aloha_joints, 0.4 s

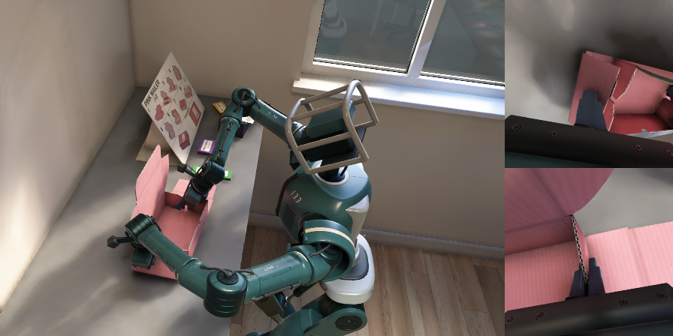R joints 105 32 -116 117 59 -70 99, 489 -113 868, 54 -4 -84, -9 -100 -1, 3. L joints 109 43 -111 87 -62 73 -146, 512 184 928, -2 -29 -96, -8 -95 29, 0. Torso joints 311. Base. Camera 245 1042 2031, 1 -77 -64, -99 -8 9
[1.904, 0.743, -1.937, 1.521, -1.075, 1.281, -2.557, 0.00, 1.839, 0.558, -2.019, 2.038, 1.036, -1.220, 1.729, 0.02, 0.311, 0.000, 0.000, 0.000]

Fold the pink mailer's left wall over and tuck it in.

[1.967, 0.596, -1.942, 1.514, -1.115, 1.346, -2.409, 0.14, 1.822, 0.553, -2.034, 2.037, 1.009, -1.215, 1.745, 0.00, 0.310, 0.000, 0.000, 0.000]
